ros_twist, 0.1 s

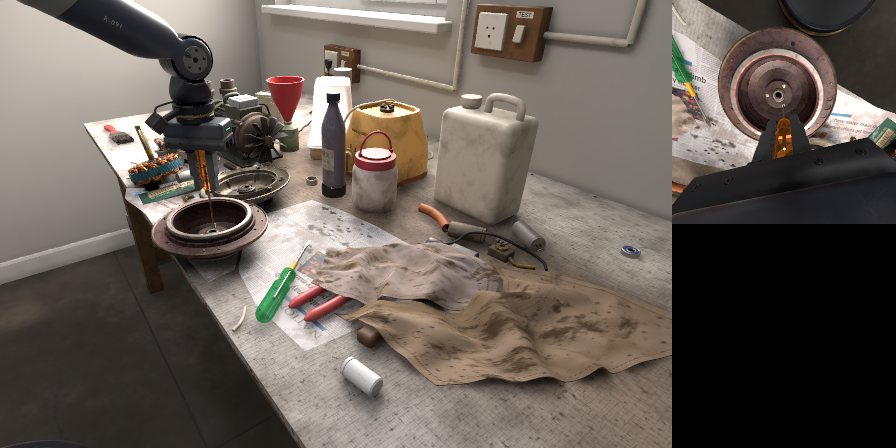R 585 49 126, 0 -1 -100, -71 71 -1, 19. Base. Camera 356 -702 461, 50 71 -49, 82 -57 0

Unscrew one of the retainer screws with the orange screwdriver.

twist: {linear: {x: -0.002, y: -0.006, z: 0.000}, angular: {x: -0.01, y: 0.02, z: 2.24}}
gripper: {position: 0.000}
cmd_vel: {linear: {x: 0.000, y: 0.000}, angular: {z: 0.00}}
